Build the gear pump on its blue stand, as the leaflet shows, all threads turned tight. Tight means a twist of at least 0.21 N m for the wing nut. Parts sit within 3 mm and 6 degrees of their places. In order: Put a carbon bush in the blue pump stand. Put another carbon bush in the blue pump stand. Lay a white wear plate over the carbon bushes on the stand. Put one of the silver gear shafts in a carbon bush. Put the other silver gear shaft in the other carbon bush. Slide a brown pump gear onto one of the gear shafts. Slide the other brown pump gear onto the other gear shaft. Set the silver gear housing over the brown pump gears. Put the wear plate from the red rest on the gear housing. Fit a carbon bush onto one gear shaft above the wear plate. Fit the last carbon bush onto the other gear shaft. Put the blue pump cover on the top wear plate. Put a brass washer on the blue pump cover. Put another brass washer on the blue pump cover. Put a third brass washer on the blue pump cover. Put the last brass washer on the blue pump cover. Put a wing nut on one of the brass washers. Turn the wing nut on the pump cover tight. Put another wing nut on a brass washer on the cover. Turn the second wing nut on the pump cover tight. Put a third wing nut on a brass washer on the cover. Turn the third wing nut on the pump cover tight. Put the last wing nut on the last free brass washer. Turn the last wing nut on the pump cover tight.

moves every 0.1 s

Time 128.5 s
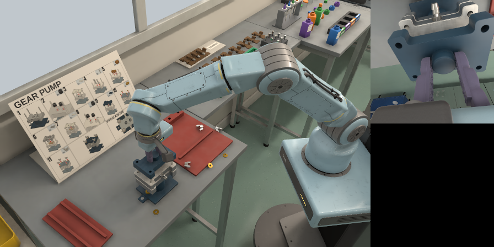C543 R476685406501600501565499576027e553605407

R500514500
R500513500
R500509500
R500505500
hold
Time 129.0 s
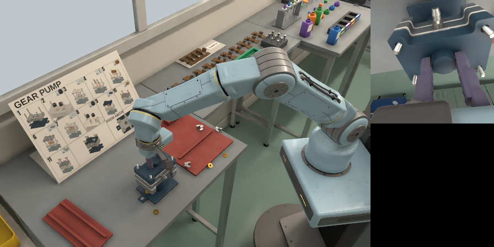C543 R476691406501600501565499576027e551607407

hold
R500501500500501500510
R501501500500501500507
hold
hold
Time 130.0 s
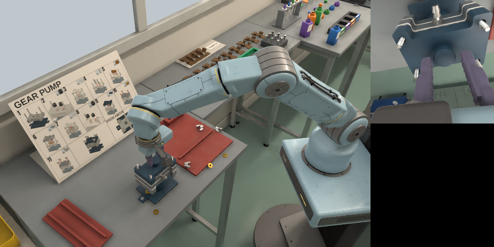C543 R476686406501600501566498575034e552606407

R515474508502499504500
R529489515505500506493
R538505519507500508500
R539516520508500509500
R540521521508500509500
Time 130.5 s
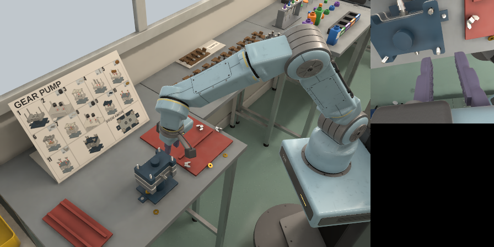C543 R491683413489599511565499576027e568592407

R540520521508500509500
R541520521508500509500
R541521521508500509500
R540522521508500509500
R537524519507500508500
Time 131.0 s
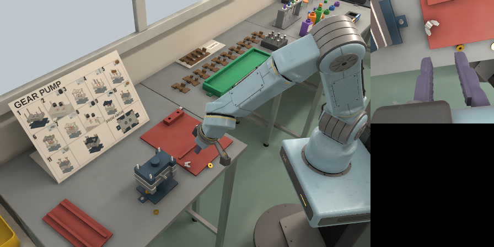C543 R514694424472593525565499576027e581586401

R526533513505500506500
R513541507503500503500
R504536503
R502525501
R501513500
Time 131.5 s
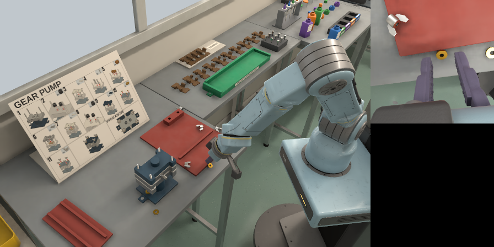C543 R522711428467590529565499576027e573594392

hold
hold
hold
R500505500500502501500
R500511500500504502500
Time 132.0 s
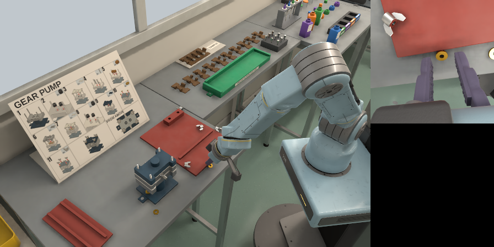C543 R522713428467590530566499575027e572596392

R500514499500504501500
R500513500
R500509501
R500505501
hold
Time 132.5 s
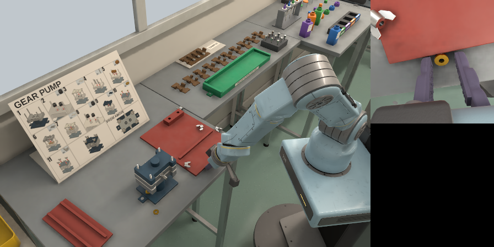C543 R522719428467589531569500573027e568601389

hold
R501500500500500500473
hold
hold
hold
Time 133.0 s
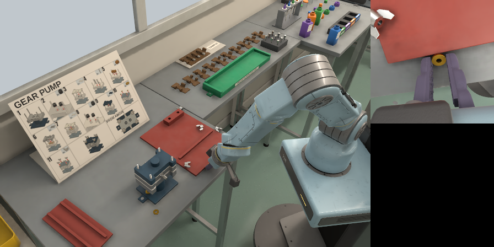C543 R522719428467589531569500573017e568601389

hold
hold
hold
hold
R499489500
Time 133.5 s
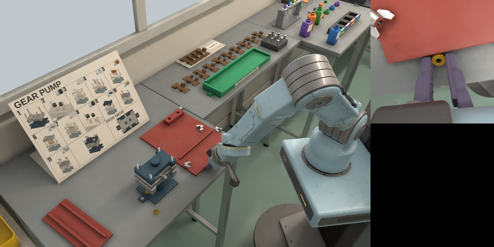C543 R522719428467589531569500573016e568601389

R498477499
R494464496498500498500
R488457493496500496500
R479456489494499493500
R472461485493499491500
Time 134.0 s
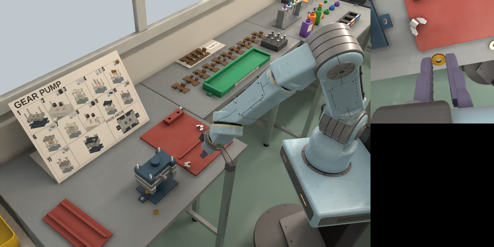C543 R515698424474593525568500573016e579588399

R465467481491499489500
R463473479489498487500
R461479478489498487500
R461482478489498487500
R469488481491499489500
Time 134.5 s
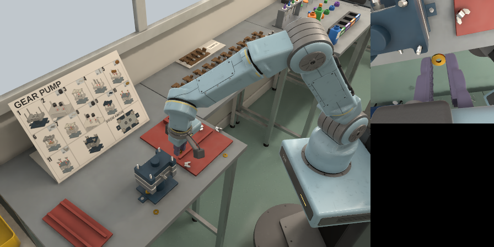C543 R494685413496600506566499575016e568590410

R479493488493499493500
R489497493496500496500
hold
hold
hold
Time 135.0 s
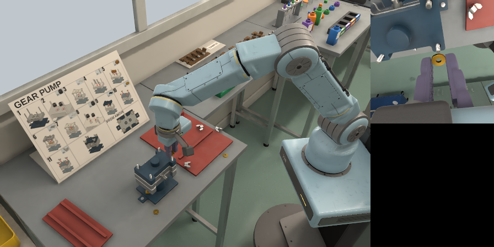C543 R490684411501600501566499575016e562595411

R500506500
R500511500
R500510501
R500506501500500501500
R500504500
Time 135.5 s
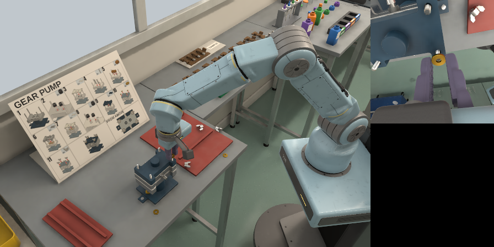C543 R490688411500600501566499575016e561596411

R500504499
R500508500
R501512500
R501514500
R500513500
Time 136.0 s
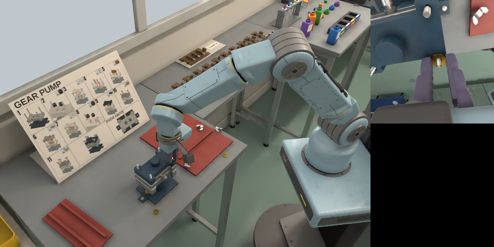C543 R490691411500600501566499575016e560597411

hold
hold
R500502501500500500510
R500502501500500500507
hold
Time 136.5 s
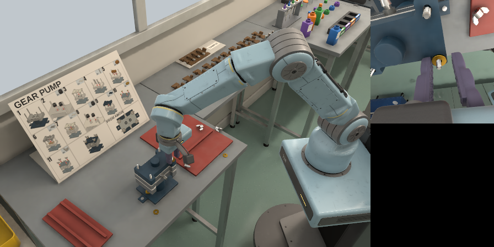C543 R490692411500600501566499575023e560597411

hold
R499499500
R498495499
R499485499
R500471499
R506470504
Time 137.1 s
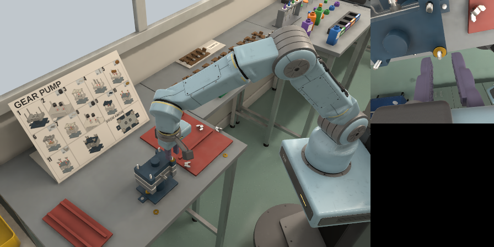C543 R490685411500600501566499575023e562595411

R517482511
R526500517500500500503e518486505
R531517521
R533528522
R533530523
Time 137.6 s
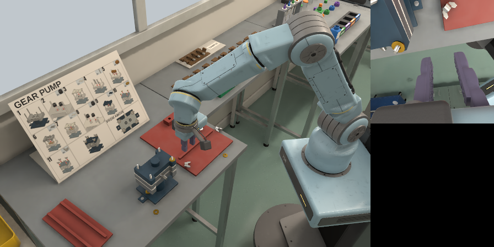C543 R504687420500600501566500575026e570588415

R534530522500500499500
R534530522
R534530523
R533530523
R533530522
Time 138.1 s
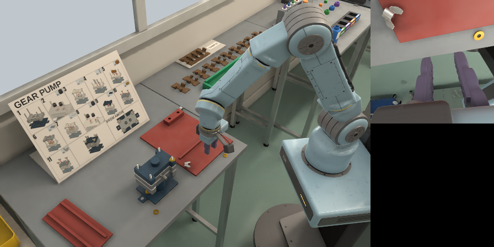C543 R523704432501600500566499575026e570587421

R532529522
R529525519
R521518514
R513511508
hold
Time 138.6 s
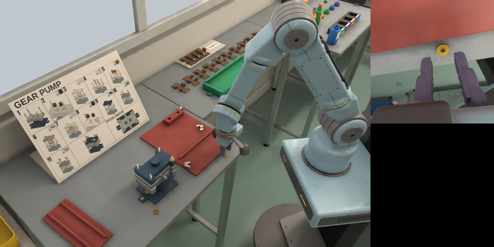C543 R536716440501600500566499575026e566589429

R501501501
hold
hold
R499507500
R499513500
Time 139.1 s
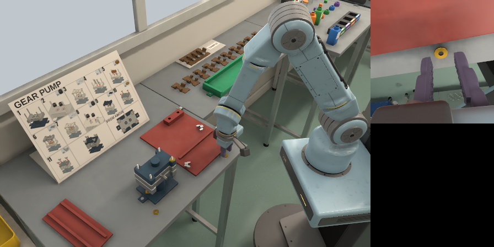C543 R536718440501600500566499575026e564590430

R500512501
R501506501
R501503501
hold
hold
R500500500500500500474
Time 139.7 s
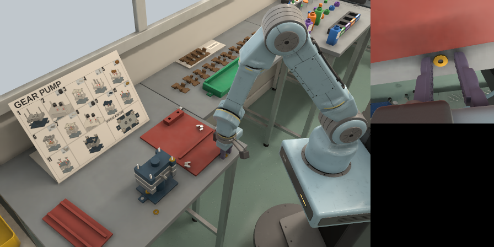C543 R536720441501600500566499575026e561592431

hold
hold
hold
hold
hold
